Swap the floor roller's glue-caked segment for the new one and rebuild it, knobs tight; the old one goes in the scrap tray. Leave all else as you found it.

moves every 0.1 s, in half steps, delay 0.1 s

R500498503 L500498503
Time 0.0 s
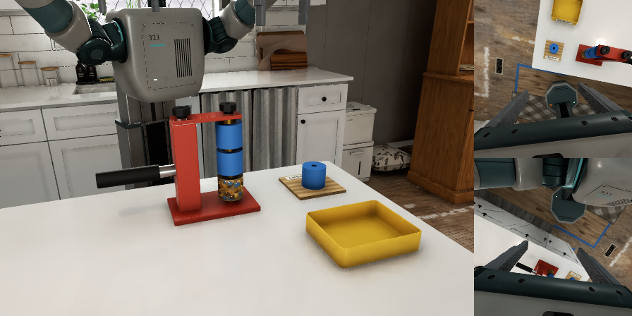C521 R433495502500600500580500560128e361447464 L528505484500600500420500440128e557452563

B502501495
B509505484
B518509468
L504502499 B527513454
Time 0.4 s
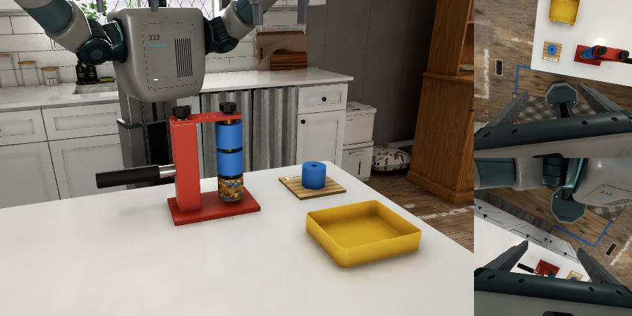C521 R432495501500600500582500557128e359448464 L526504480500600500418500443128e558452560

B533516442
B538518435
B540519431
B539518431
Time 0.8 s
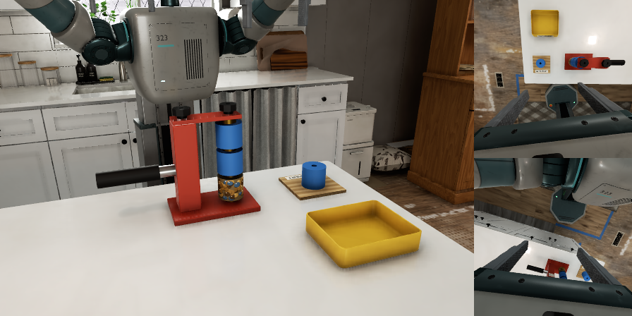C521 R431495492500600500591500541128e353448470 L520505455500600500409500458128e564452531

B536517435
B531515444
B525512455
B517508470
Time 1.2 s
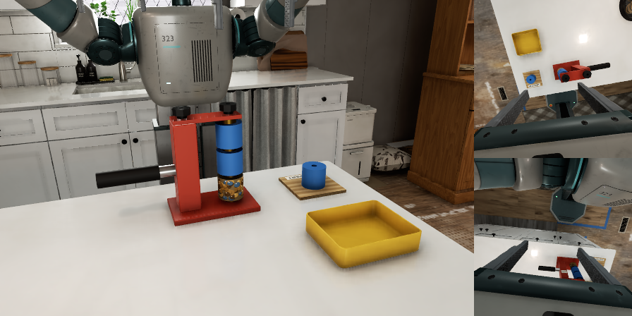C521 R426495485500600500597500523128e344447480 L506505431500600500403500477128e564452492

B508504486
hold
hold
hold
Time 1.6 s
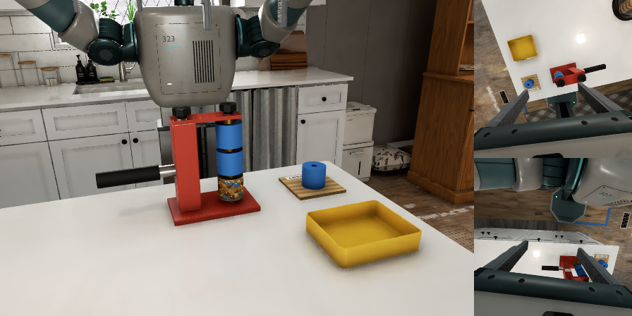C521 R426495484500600500598500520128e343447481 L504505428500600500402500480128e563452488

hold
hold
hold
hold
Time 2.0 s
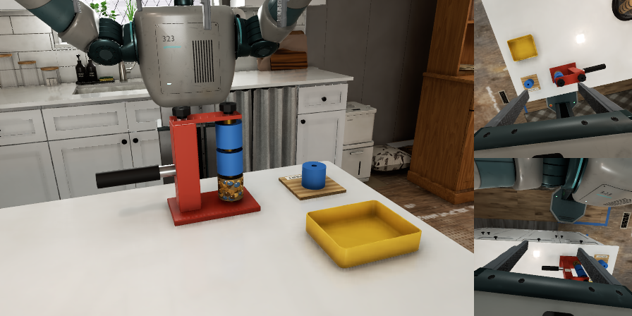C521 R426495484500600500598500520128e343448480 L504505428500600500402500480128e563452488

hold
R516510488500510500460 L521512517500504500460
R533526464500520500460 L544530526500510500460
R555544438500534500460 L572552539500516500460
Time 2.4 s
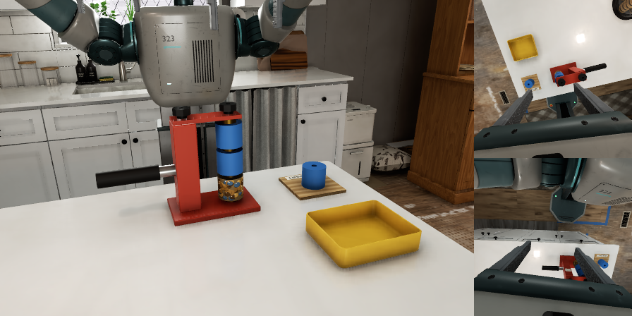C521 R426496483500600500598500518098e344447480 L505506429500600500402500481092e564452488

R572556420500544500464 L594566550500522500464e598540539
R580562411498550501500 L605574557500524500500e607548550
R583566408497552500500 L607576563500524500500e606552556
R580566408497552500500 L605574564500524500500e603558559
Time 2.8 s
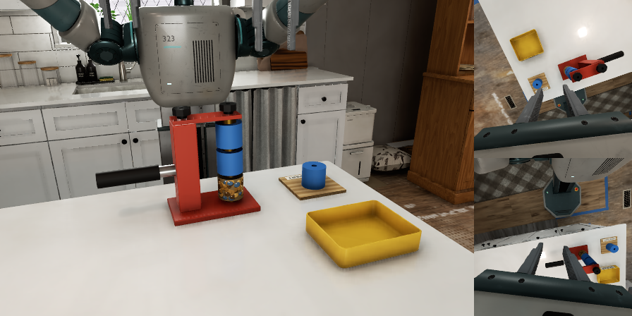C521 R438506469500600501600500493052e352447473 L521517437500600500400500493052e580458494

R580566405497552500500 L598570562500524500500e596560559
R579566404499554498500 L582560552500520500500e577552551
R581568402497554500500 L564546538500516500500e555542540
R579568404497554500500 L537526524
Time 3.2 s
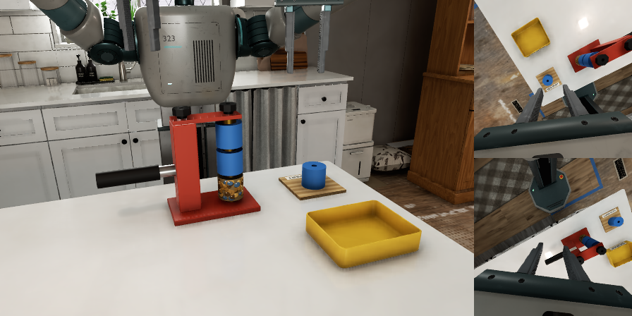C521 R451517453499600501593501463052e365448464 L537529446500600499400500506052e597468504

R578568405497552500500e593516456 L516512513
R578566405496552498500
R574564407496550498500
R563554422498544497500
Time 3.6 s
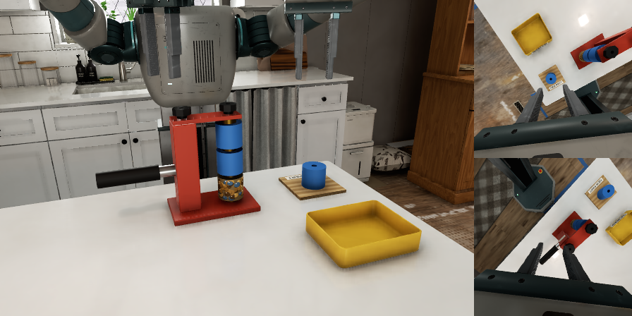C521 R464528436499600501577501436052e381450456 L541532448500600499400500509052e601471508

R548540441498534497500
R528522468
R512508486
hold
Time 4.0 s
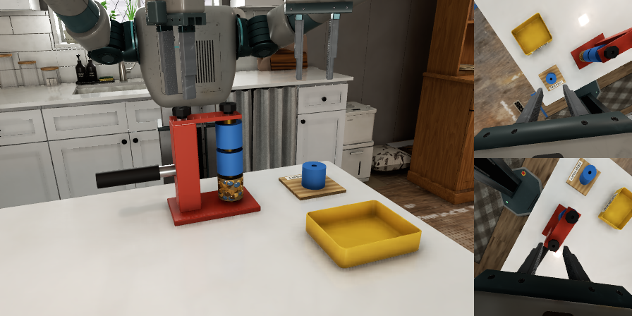C521 R472535427500600501564500424052e391454451 L541532448500600500400500509052e601471508

hold
R498498501500500500500
hold
hold
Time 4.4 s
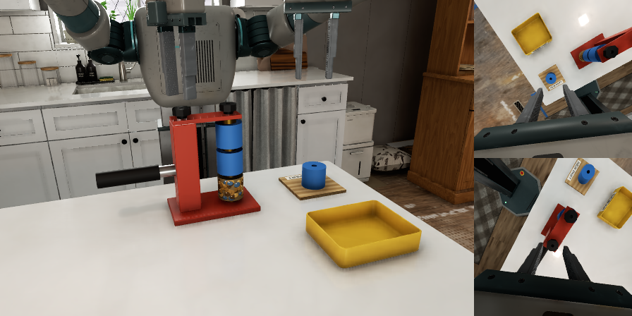C521 R472535426500600500564500423052e392454451 L540531448500600499400500509052e601471508

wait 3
R497498502
R495498504 L497496502
R494496505
L495496504
hold
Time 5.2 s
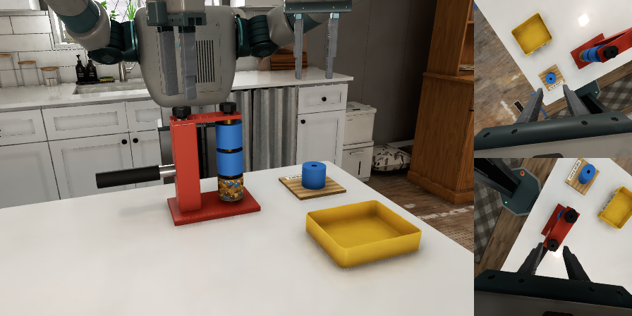C521 R472535426500600500564500423052e391454451 L540531448500600500400500509052e601470508

hold
hold
R500516503
R500530503500502500500
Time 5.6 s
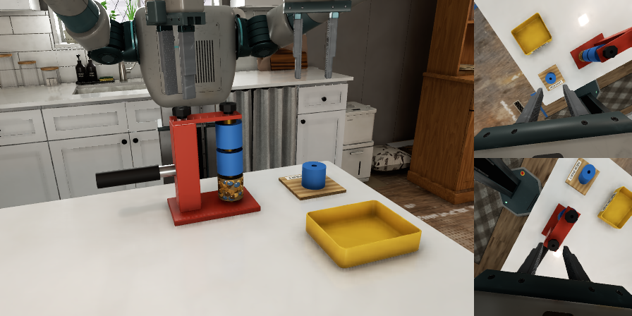C521 R472535427500600500564500423052e391454451 L540531448500600499400500509052e601470508

R500540503e510514490
R498538501
R498534501
R497530502
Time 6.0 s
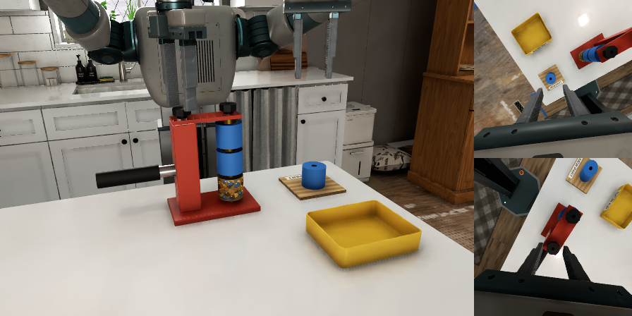C521 R472541427500600500563500423052e392456450 L540531448500600500400500509052e601470508

R497520502
hold
hold
hold
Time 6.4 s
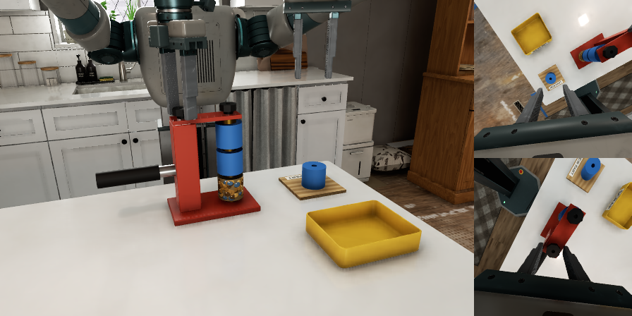C521 R472545427500600500564500423052e392458449 L540531448500600500400500509052e601470508

R498498501500500500460
R498498501500500500460
R497498502500500500460
hold
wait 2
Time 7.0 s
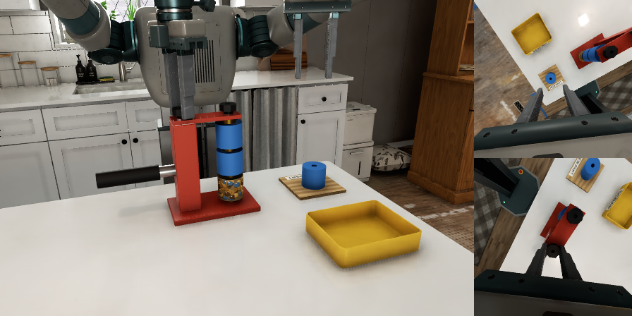C521 R472545427500600500564500423032e392458449 L540531448500600500400500509052e601470508

R498498504500470500500
R498498504500438500500
R498498504500400500500e494536479
R498498504500376500500
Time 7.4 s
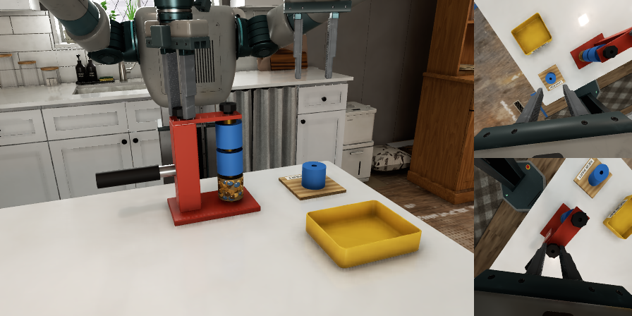C521 R472545427500600500578500437032e392459448 L540531448500600500400500509052e601470508

R497498502500364500500e491544476
R497498502500358500500
R500498503500356500500e495544478
R500498503500356500500
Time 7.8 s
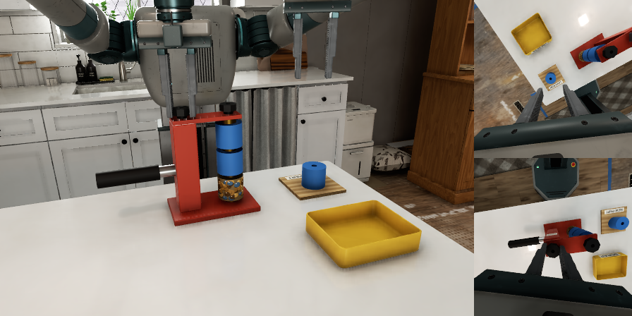C521 R472545427500600500599500511032e390466445 L540531448500600499400500509052e601470508

R500498503500358500500
R500498503500358500500e499542483
R500498503500356500500
R500498503500356500500e502536486
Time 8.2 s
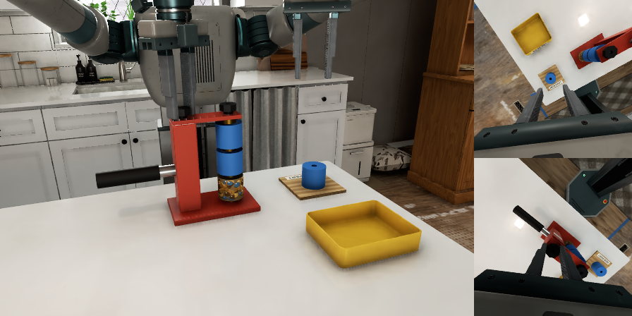C521 R472545427500600500559500581032e388473442 L540531448500600500400500509052e601470508

R501498504500356500500
R501498504500356500500
R501498504500356500500e504536486
R501498504500356500500
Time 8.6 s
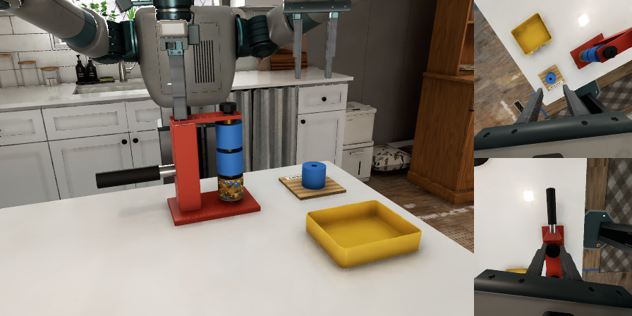C521 R472545426500600500479500598032e388479439 L540531448500600500400500509052e601470508

R501498504500356500500
R501498507500356500500e507530489
R501498507500356500500
R501498507500356500500
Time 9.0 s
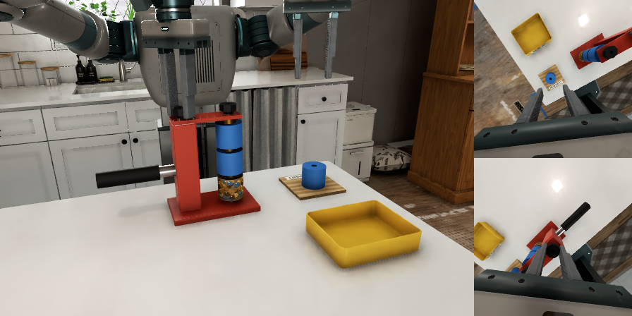C521 R472545426500600500413500550032e388484438 L540531448500600500400500509052e601470508

R501498507500356500500e507528492
R501498507500356500500
R499498506500356500500
R498498507500360500500e509526493
